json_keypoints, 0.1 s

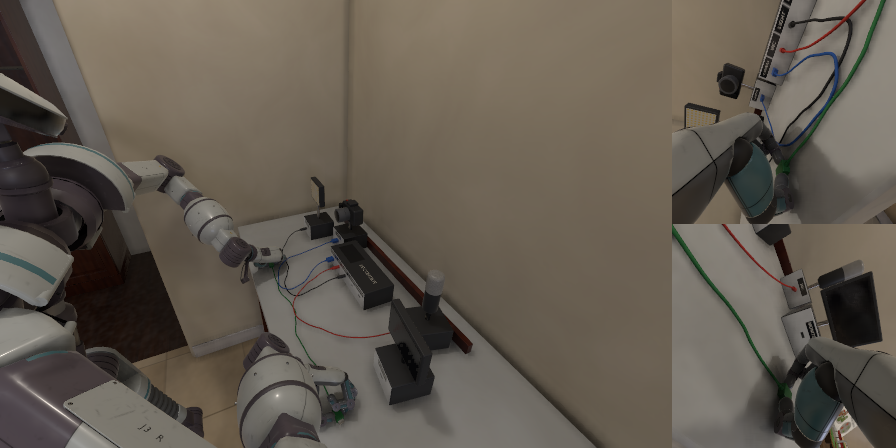R 506 -237 4, 13 -59 -80, 99 7 10, 5, tips 22 39 132, 27 75 135, 9 54 86. L 455 441 4, 5 59 -81, -99 -7 -11, 5, tips 22 -39 132, 27 -75 135, 9 -55 85. Base. Camera 362 -608 805, 30 81 -51, 94 -35 -1
{"right": {"points": [491.1, -167.0, 100.0, 493.7, -238.1, 2.6, 518.5, -236.3, 5.1], "thumb": [22.5, 39.2, 132.1], "index": [26.6, 75.3, 134.6], "middle": [8.9, 53.8, 85.5]}, "left": {"points": [449.9, 370.2, 100.6, 442.9, 440.3, 2.6, 467.9, 442.0, 5.3], "thumb": [22.4, -39.3, 132.0], "index": [26.5, -75.4, 134.8], "middle": [9.0, -54.5, 85.4]}, "base": [0.0, 0.0, 0.000]}

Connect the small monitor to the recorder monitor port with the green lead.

{"right": {"points": [491.7, -167.5, 109.7, 496.6, -238.9, 12.9, 516.4, -237.4, 14.9], "thumb": [25.4, 54.3, 125.9], "index": [29.6, 58.5, 126.2], "middle": [8.9, 54.0, 82.9]}, "left": {"points": [449.7, 369.6, 112.1, 445.5, 440.7, 15.0, 465.4, 441.9, 17.1], "thumb": [25.5, -56.0, 124.6], "index": [29.4, -59.3, 126.1], "middle": [8.9, -54.5, 82.8]}, "base": [-0.1, 0.0, 0.000]}
